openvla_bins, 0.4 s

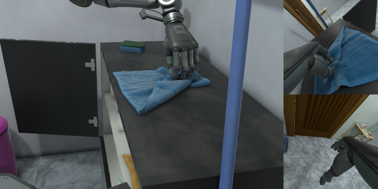R -266 306 21, -4 89 46, 88 25 -40, 114, tips 18 -13 147, 25 124 148, 5 125 149, -15 125 145, -33 123 122. L 103 -66 875, -3 91 41, -29 -40 87, 20, tips 18 -41 147, 25 -79 149, 5 -78 149, -15 -76 145, -33 -78 130. Camera 1162, 4 -89 -46

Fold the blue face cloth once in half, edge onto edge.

128 128 128 128 128 128 255 128 128 128 128 128 128 128 128 128 128 128 128 128 128 128 128 114 122 128 126 127 42 129 125 127 128 130 128 128 129 129 128 128 128 128 128 128
